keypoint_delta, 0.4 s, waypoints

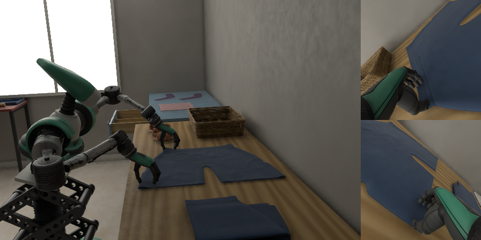R -167 586 1339, 1 100 1, 100 -1 8, 44, tips 15 18 124, 21 76 125, 4 76 125, -12 77 122, -27 79 109. L -84 584 1763, 0 100 0, -100 0 -8, 44, tips 15 -17 124, 21 -76 125, 4 -76 125, -12 -77 122, -27 -79 109. Base. Camera 1393, -1 24 97, 100 4 0

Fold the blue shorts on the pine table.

R501511500500500501501500501t500500500i500501500m500499500r500500500l500500500 L500511499501501500501500501t500500500i500500500m500500500r500500500l500500500 B500500500
